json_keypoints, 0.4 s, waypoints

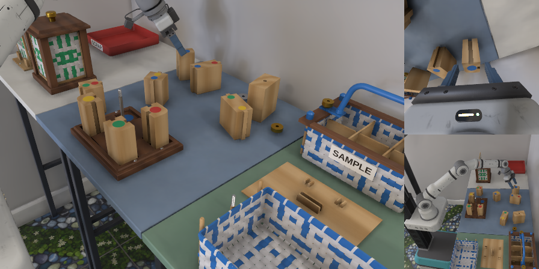R 758 352 104, 47 -18 -87, 35 94 0, 62. Base. Camera 164 -538 517, 50 65 -57, 80 -60 2
{"arm": {"points": [701.8, 372.7, 208.5, 743.5, 313.5, 104.5, 772.1, 389.8, 104.5]}, "base": [0.0, 0.0, 0.000]}

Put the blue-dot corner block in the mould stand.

{"arm": {"points": [718.4, 365.3, 178.3, 765.3, 319.2, 74.3, 783.9, 370.4, 74.2]}, "base": [-0.1, 0.0, 0.000]}
